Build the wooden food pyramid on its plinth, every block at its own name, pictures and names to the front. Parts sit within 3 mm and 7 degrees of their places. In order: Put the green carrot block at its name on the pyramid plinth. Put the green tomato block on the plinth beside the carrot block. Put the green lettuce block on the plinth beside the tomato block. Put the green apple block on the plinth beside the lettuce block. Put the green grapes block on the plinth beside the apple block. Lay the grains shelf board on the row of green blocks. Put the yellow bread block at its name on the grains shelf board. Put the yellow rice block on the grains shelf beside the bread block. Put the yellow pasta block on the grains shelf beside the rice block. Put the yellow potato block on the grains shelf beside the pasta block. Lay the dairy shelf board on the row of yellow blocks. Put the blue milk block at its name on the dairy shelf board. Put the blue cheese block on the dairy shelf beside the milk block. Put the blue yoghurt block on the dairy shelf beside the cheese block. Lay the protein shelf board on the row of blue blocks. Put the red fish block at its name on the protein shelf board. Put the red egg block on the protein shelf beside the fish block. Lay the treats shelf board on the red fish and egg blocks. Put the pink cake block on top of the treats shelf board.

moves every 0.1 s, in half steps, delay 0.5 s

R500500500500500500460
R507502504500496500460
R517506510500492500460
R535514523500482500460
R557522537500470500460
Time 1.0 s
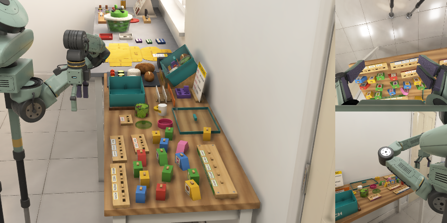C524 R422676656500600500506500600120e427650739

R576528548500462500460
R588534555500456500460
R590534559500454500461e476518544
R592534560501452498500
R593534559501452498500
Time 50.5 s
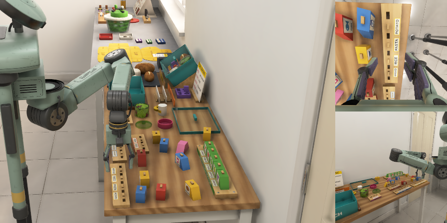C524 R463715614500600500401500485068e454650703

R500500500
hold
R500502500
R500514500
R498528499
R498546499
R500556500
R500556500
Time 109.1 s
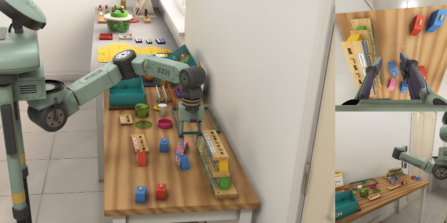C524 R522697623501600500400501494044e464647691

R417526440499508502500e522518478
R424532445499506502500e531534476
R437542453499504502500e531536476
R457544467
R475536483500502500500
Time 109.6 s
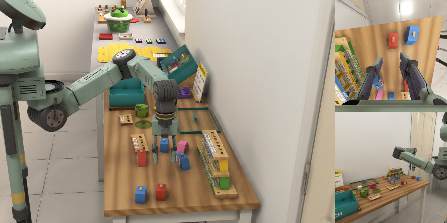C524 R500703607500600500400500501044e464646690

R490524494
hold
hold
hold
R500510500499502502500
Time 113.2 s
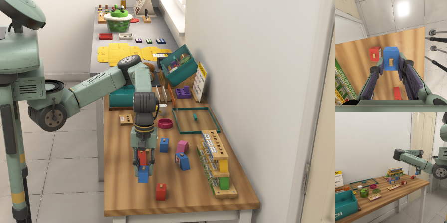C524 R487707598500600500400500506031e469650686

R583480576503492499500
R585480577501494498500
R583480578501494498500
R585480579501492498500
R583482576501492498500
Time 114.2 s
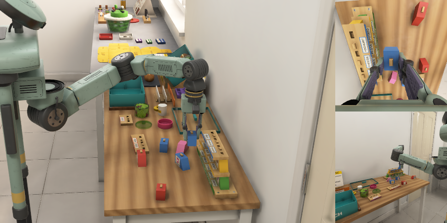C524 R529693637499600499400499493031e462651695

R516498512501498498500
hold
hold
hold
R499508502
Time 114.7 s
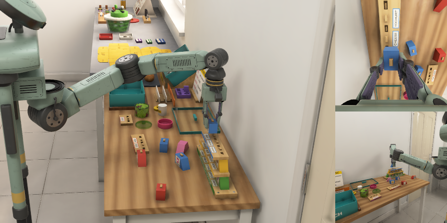C524 R547689655499600499401499488031e467651689

R501516503
R501524503
R499526502
R499524502502500501500
R500518500
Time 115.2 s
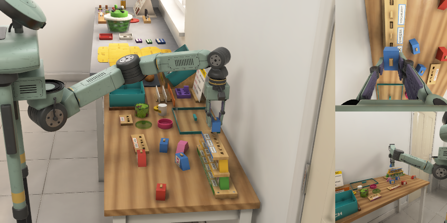C524 R549689657500600500401500487031e468651688

R501514498
R501512498
R500506500
hold
hold
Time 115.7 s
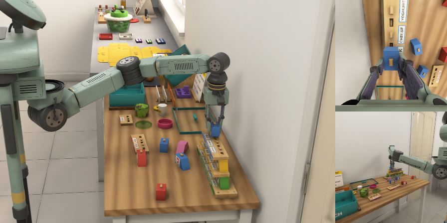C524 R549695658500600500401500487031e467654690

R500502500500500500512
hold
hold
hold
hold
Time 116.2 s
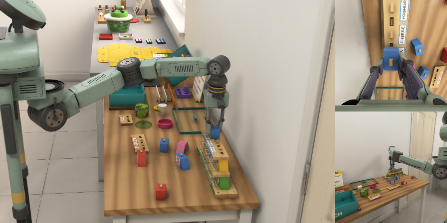C524 R549697657500600500401500487031e468655690

hold
R500494500
R500484500
R497466501500502500500
R493446503
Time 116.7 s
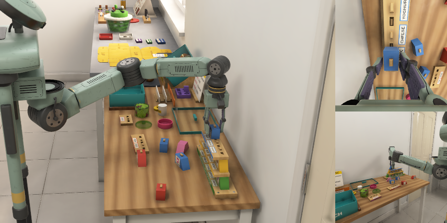C524 R549697657500600500401500487043e467655690

R476446513500504500500
R449462530500506500500
R426484544500510500500
R415502552500512500500
R411520551499514502500
R414536549499512502500
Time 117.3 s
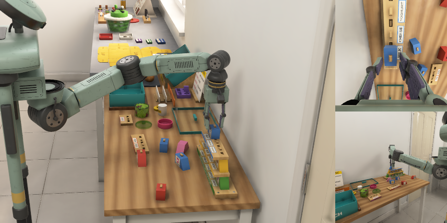C524 R549690658500600500401500488043e467651689

R418550546499512502500
R426556542499512502500e426524556
R428564543501510503500e422512548
R428566543501510503500e422516544
R435566538499510502500
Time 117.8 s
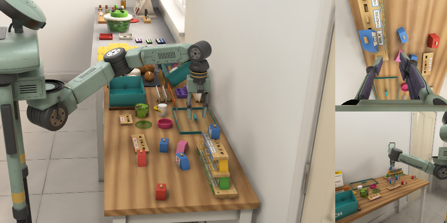C524 R531687668501600500400501497043e452650705

R449566530499508502500
R465558519
R483542509500502500500
R493524503
hold
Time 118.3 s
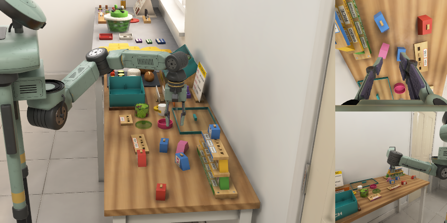C524 R510702679500600501400500507043e431655720

R500502500
hold
hold
R500510500
R501524498
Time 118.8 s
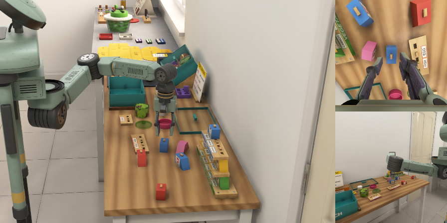C524 R502715684500600500401500511043e422662725

R501538498499500502500
R500546500
R500544500
R500534500
R500524500
R500514500
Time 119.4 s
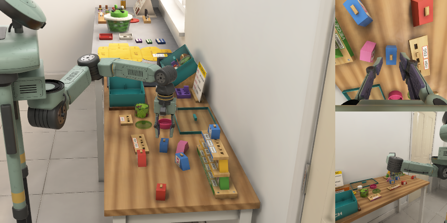C524 R502717684500600500401500511043e422663725

R500506500
hold
hold
R500500500500500500460
R500500500500500500460
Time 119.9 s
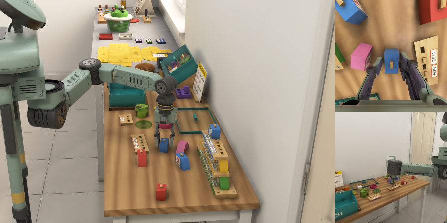C524 R502727684499600500401499511043e423668726

R500500500500500500460
R500500500500500500461
hold
hold
hold
hold
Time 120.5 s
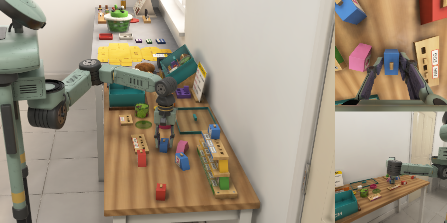C524 R502728684500600500401500511038e423668726

hold
hold
R500488500
R500474500
R500448500501500498500
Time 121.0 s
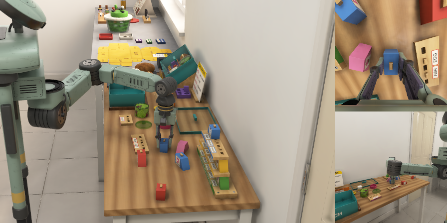C524 R502728684499600500401500511031e423668726

R501426498
R509410494
R519404484499498502500
R539416467499494502500
R554430453500492500500
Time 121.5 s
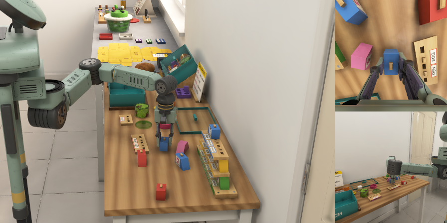C524 R502725684500600500401500511031e423667726

R567442443502490501500
R569450439501490498500
R570452437501490498500
R570452437501490498500
R573454437500490500500
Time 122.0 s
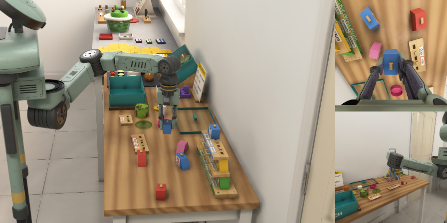C524 R506704680500600500400500509031e427656722

R572458438501490498500
R576468436499490497500
R577478434499490497500
R573494437501490498500
R563502447501490498500
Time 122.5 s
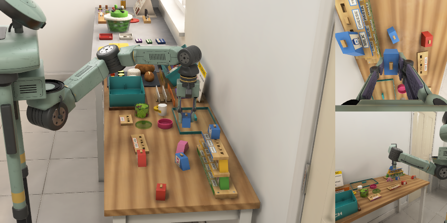C524 R525689664499600500400499500031e448647707

R546508462
R527512479501496498500
R511510493
hold
hold
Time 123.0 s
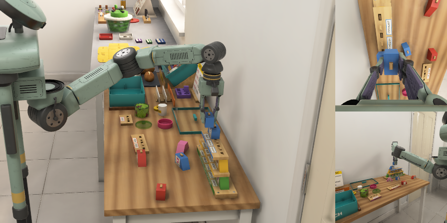C524 R544682648499600500400499491031e466644686

R500500500
R500502500
R500510500
R502518501
R502530501498502499500
